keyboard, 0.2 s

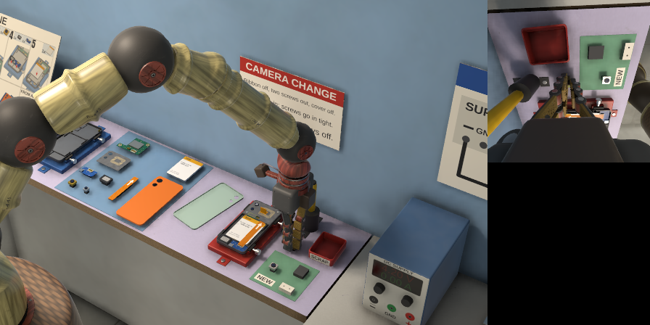R 104 1259 1299, 0 100 0, -55 0 -83, 4. Camera 1280, 0 62 78, 100 0 0

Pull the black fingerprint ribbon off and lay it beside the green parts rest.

> z15
